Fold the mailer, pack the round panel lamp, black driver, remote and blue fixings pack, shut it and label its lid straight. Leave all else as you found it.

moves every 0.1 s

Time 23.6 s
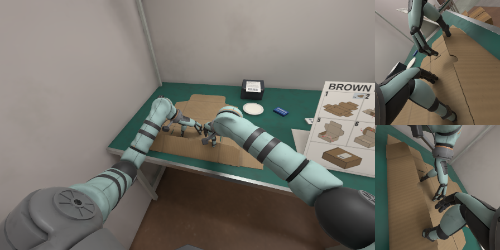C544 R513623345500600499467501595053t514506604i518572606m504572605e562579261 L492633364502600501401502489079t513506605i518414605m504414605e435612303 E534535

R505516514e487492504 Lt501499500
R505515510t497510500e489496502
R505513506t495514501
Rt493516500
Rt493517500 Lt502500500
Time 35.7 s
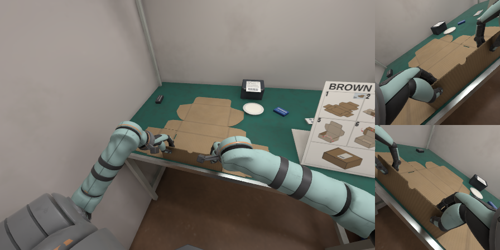C544 R512622318473596498516507598003t513535602i517553604m503547606e581584252 L471621329522596484463493407002t515456600i516440605m503443605e405616271 E534535

Rm502475482 L500499499
Rt497522488
R500498499500500500500
Lt502480487i501519494m501510496
L500498499t500493496i500507499m500504499
L500497499t500501500i499500500m500499500
L500498498t500501500i499499500m500499500
R501498498 L500499498t500502500i500499500m500499500
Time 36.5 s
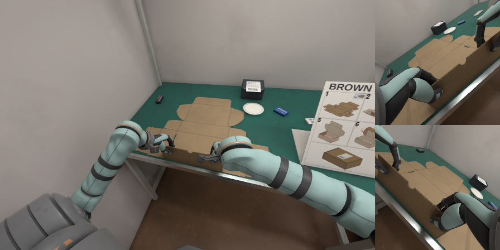C544 R512622318473596498516507599003t513535602i517553604m503547606e581584252 L471621329522596484463493407006t515458600i516438605m503441605e405615271 E534535

L500498499t500502500i500498500m500498500
L500495499t499509502i500495500m500495500
L500490499t498527503i501487500m500489500
L499484499t499531503i501481499m500485500
L491472504502502500500t499526502i502480498m500487500e490484515
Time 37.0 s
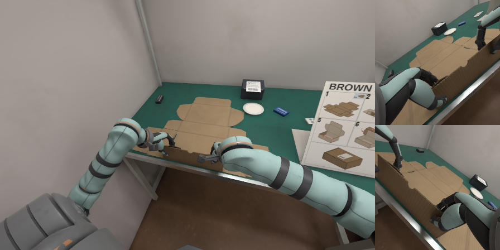C544 R512622318473596498516507599003t513535602i517553604m503547606e582584252 L470618329522596484463493407040t513480604i517425605m503430605e403613274 E534535

L481462512504505500500t500515501i501493500m500493500e487480517
L475467523508511499500i500502500m500499500e494491510
L473478532513517497500t500503500i500507501m500503500e507504505
L474486536516520497500i500506500e515510506
L474489538517521498500i500505500e517508511
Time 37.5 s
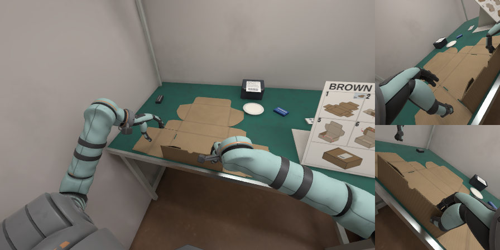C544 R512622318473596498516507599003t513535602i517553604m503547606e582584252 L457603343523597496442511419059t513495605i518421605m503425605e403610279 E534535

L474490538517522498500t500501500i500505500e517503517
L475491539517521497500e517499523
L482495543516519496500e522497529
R500497499 L491498547515516494500
R501490499500500502500 L504503548513511492500
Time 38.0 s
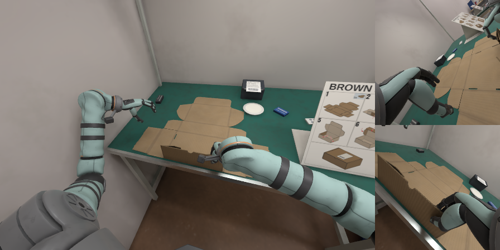C544 R512622318473596498516507599003t513535602i517553604m503547606e582584252 L447600368534593515419537453057t513495605i518426605m503426605e413609293 E534535

R501483499501500503500 L515508547509506491500
R501479498501500503500 L521510545507503491500e540492531
R501478498501500504500 L523514542506501491500
R501479498501500504500 L519526531505500493500
R500478498501500504500 L512539519503500496500
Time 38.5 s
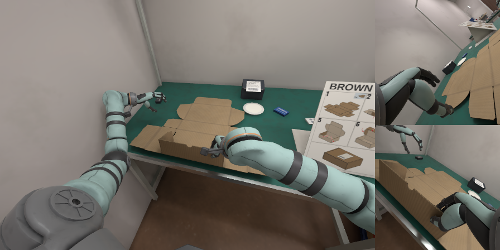C544 R512612317466594500515506599003t513535602i517554604m503547606e584581252 L456609391551583523425556465057t513495605i518426605m503426605e431604307 E534535

R500478498501501504500 L506547509
R500480499501501503500 L503547501
R500487499501500502500 L502529498
R501495498 L501509498
R501498498
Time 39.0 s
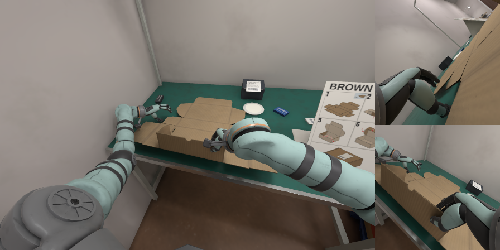C544 R512604317462593501515505599003t513535602i517554604m503547606e586578252 L458627394552582523426557466057t513495605i518426605m503426605e434604308 E534535

hold
Rt496519490i500499499m502478485 L502498497500501500500t500498500i500503500m500503500
Rt495513494i500503500m502481489 L510498495500506500500i500502500m500501500
Rt495509496i500505500m501484491 L520498493500512500500t500494500i500505500m500502500
Rt496506498i500506501m502485493 L524499491500514500500t500497500i500502500m500503500
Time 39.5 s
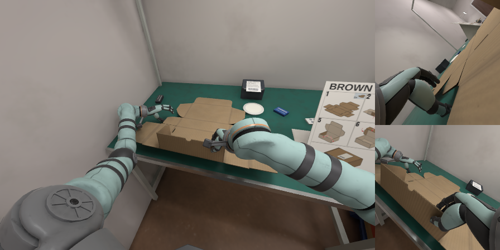C544 R512604317462593501515505599005t513535603i518556604m503547606e586578252 L463628393554582518423557473052t513493605i518429605m503428605e436602310 E534535

R501501499t496503499i500501500m501487493 L523499492501514500500t500497500i500503500m500502500
R500515499499500497500t497503499i500501500m501488494 L511499495t499500500i500501500
R499530498498500494500 L500499498500501500500i501500500
R498537498497500493500t498504499i500502500m502490495 L497499499i500499500
R499536499498500493500 L499497498
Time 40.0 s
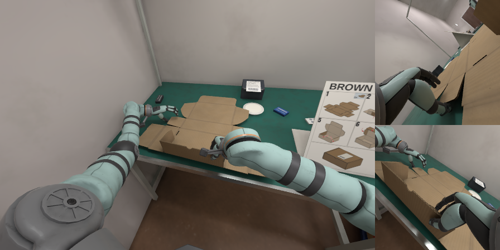C544 R512616317469595498515507599009t512530604i518560604m502545606e583582252 L467629391556582512420558482049t512492605i518430605m503430605e438598314 E534535

R498527500499500495500i500502500 L500495498t501500500
R496518500 L502494497500500501500
R494515500m502493496 L504492497500501504500
R493517500m502494497 L507491496501503507500
R492517500 L510489496502504509500
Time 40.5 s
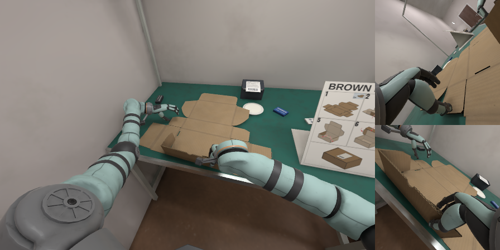C544 R510627319473596498516506599013t511528605i518561605m503546605e578587252 L469626391551585512416553484049t513492605i518430605m503430605e438599313 E534535

R492518499t503509497m500494498 L512489495502504511500
R495514499m500495499 L515489493503505514500
R496511497m500494498 L519489491503506517500e512501501
R498509497t500505499 L522489491504506519500
R498511497t501506498 L523491491505506519500
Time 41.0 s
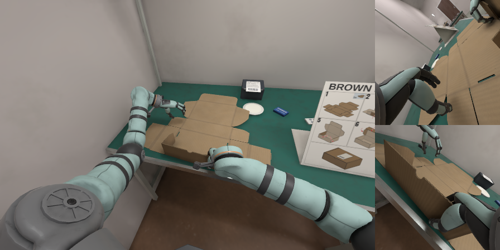C544 R509633320473596499516506599011t513530604i518561605m503546605e576590251 L477622388526596514404527495049t513492605i518430605m503430605e443601313 E534535

L522493490504506513500
L523494491502505505500
R498509496 L524498492501500500500
L523501493500494497500
L521505494500492496500
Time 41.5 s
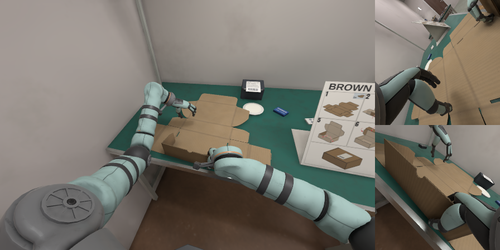C544 R508633320474596499515506599011t513529604i518561605m503544603e576590251 L490621384516597517401516498049t513492605i518430605m503430605e448604311 E534535

L519509495500492497500
L516513496500492497500e513512489
L513514497500492497500
L508513497500494498500
L505510498500495498500
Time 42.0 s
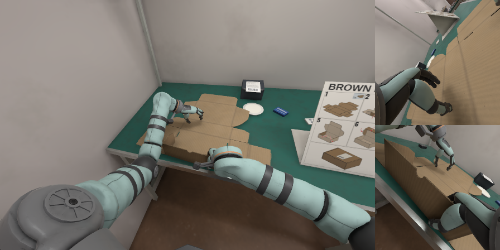C544 R508633320474596499515506599011t513529604i518561605m503544603e576590251 L497628382518597519404521484049t513492605i518430605m503430605e453611305 E534535

L503505499
hold
hold
hold
L505492503500508501500t500495500i500505500m500505500
